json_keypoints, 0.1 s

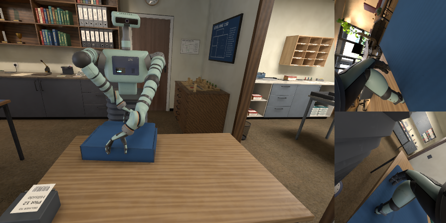R 262 36 98, 15 0 -99, 4 100 1, 69, tips 13 -2 104, 18 80 105, 4 80 105. L 582 -6 73, 30 -3 -95, 7 100 -1, 70, tips 13 2 104, 18 -81 105, 4 -81 105. Base. Camera 1305 133 566, -93 14 -35, 13 99 5
{"right": {"points": [243.8, 35.4, 217.1, 260.1, -9.0, 98.2, 263.3, 80.2, 98.8], "thumb": [12.8, -1.6, 104.4], "index": [18.2, 80.2, 105.0], "middle": [3.6, 80.3, 105.2]}, "left": {"points": [545.7, -2.0, 187.8, 585.2, 39.4, 73.1, 579.1, -50.5, 73.9], "thumb": [12.7, 2.1, 104.2], "index": [18.2, -80.6, 105.4], "middle": [3.7, -80.6, 105.1]}, "base": [0.0, 0.0, 0.000]}

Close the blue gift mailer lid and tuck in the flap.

{"right": {"points": [243.8, 35.7, 217.0, 259.8, -9.2, 98.1, 262.9, 80.2, 98.5], "thumb": [13.0, -2.0, 104.4], "index": [18.1, 80.4, 105.0]}, "left": {"points": [546.0, -1.7, 187.3, 585.6, 40.0, 72.7, 579.6, -50.2, 73.4], "thumb": [12.8, 2.4, 104.2], "index": [18.2, -80.8, 105.3], "middle": [3.8, -80.8, 105.1]}, "base": [0.0, 0.1, 0.000]}
